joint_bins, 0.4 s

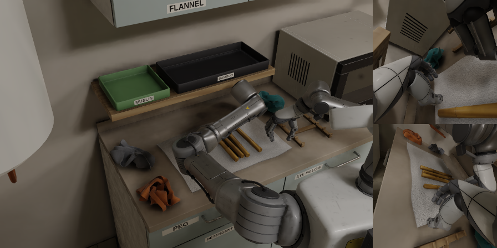R joints 57 49 -50 110 79 -64 -4, 632 -98 41, -1 0 -100, 36 93 0, 47, tips 14 20 134, 25 82 135, 6 83 135, -12 83 131. L joints 68 27 -59 83 46 -57 7, 795 -15 57, 33 13 -93, -55 83 -8, 48, tips 13 -19 134, 25 -83 136, 6 -83 135, -11 -83 131. Torso joints 663. Base. Camera -419 521 996, 78 -18 -61, -23 -97 -1

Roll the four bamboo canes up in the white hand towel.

125 127 127 127 125 131 126 115 128 128 128 128 128 128 128 128 128 128 128 128 129 115 124 106 121 139 124 117 128 128 128 128 128 128 128 128 128 128 128 128 128 128 128 128
